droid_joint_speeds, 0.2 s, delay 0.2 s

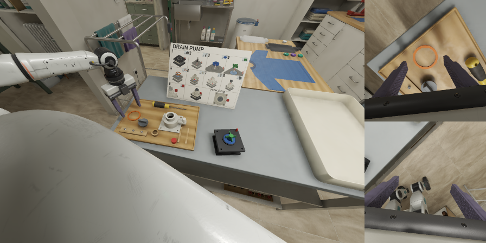R joints 137 75 -112 126 -67 102 -99, 320 -320 266, 0 1 -100, -50 -86 -1, 128. L joints 81 89 -93 102 -92 78 -85, 364 500 63, 0 -1 -100, 99 -15 0, 88. Torso joints 375. Base. Head 32 52. Camera 133 40 527, 52 32 -79, 53 -85 0

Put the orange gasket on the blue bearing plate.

[0.00, 0.00, 0.00, 0.00, 0.00, 0.00, 0.00, 0.00, -0.02, -0.02, -0.02, -0.01, -0.01, -0.04, 0.01, 0.31, 0.000, 0.000, 0.000, 0.00, 0.00, 0.00]
